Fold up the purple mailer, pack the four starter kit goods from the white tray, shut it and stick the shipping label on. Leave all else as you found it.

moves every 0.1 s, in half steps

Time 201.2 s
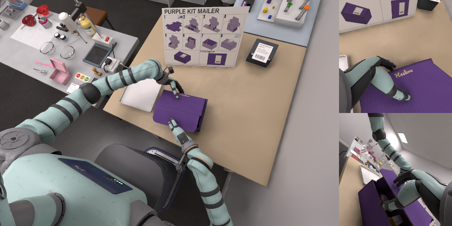C570 R480663288472581551461442572055t513505605i518574605m503573605e522654181 L487676335545552427476429434076t513504604i517415605m503415605e392634323

R497516493 L490498498502496498500
R498534489 L484496499502492498500
R500538502 L486496499t496499500
R505536519 L492498499502498500500
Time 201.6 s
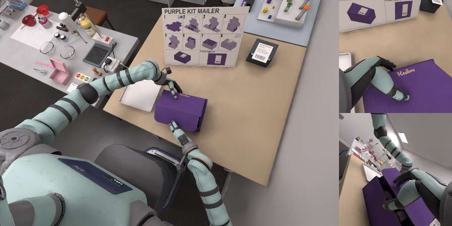C570 R480671288472581551461442571056t513505605i518574605m503574605e521654179 L485676335548552430478429433075t511502604i517415605m503415605e388635323

R507532528 L498500498504500499500t498500500
R508524532 L498500498504500499500
R507514528m500501501 Lt499499500
R505508519 L498498498502500498500t500499500
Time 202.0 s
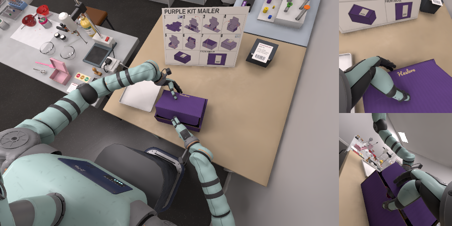C570 R482676294472581551461441571055t513505605i518574605m504573605e523655185 L485676335548554431478431431076t511503604i517415605m503415605e388635323

R502504511
R499500504500500500500
Lt501499500
hold
Rm499502500 Lt501500500
hold
Rm499502500 Lt501500500
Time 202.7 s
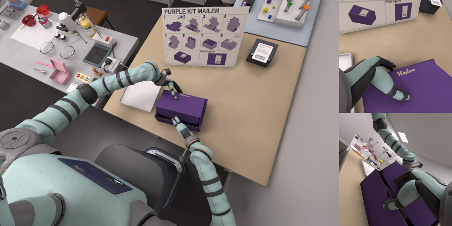C570 R482676295472581552461441571055t513505605i518574605m504573605e524655187 L485676335548554431478431431075t513502604i517415605m503415605e387635323

hold
Rm499502500
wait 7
R497508493 L497502495511500496500
R497514485m500502500e493502484 L496508491523500494500
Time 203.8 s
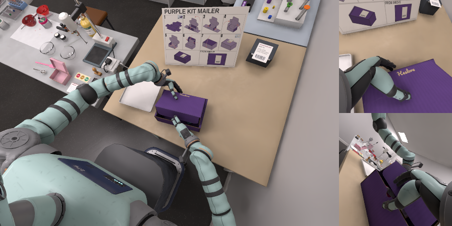C570 R482677295472581552461441571056t513505605i518574605m503574605e524655186 L485677335549555433477434429076t514503604i517415605m503415605e386636323

R508488469 L494516487528500493500
R527456454 L494522487526500491500t497499500
R553446455m500501500 L498524487522500492500
R571450466m500499500 L498524489517500495500t495498500
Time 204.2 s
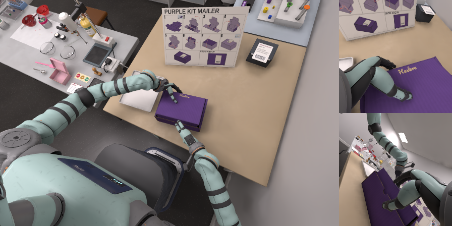C570 R489671287472581551461442571056t513505605i518574605m503575605e530646178 L484681333553564444474449418076t516503604i517415605m503415605e382640320

R556466482 L499518494511500498500t495499500
R528484493 L498510498506500499500t495499500
R509492497m500499500 L496504497
Lt495498500
